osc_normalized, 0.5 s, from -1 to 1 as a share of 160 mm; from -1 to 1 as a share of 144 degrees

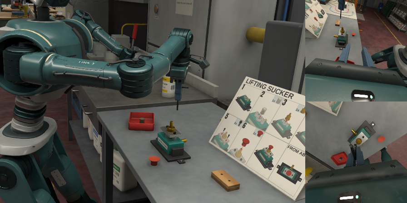R 484 20 219, 3 16 -99, -17 -97 -17, 4. L 309 244 200, 25 -90 -35, -96 -27 0, 36. Base. Camera 417 -1061 547, -2 95 -31, 100 4 5

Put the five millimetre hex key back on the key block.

[0.012, 0.253, 0.337, 0.159, -0.066, 0.280, 1.00, 0.246, -0.140, 0.093, 0.000, 0.000, 0.000, 0.56, 0.000, 0.000, 0.000]
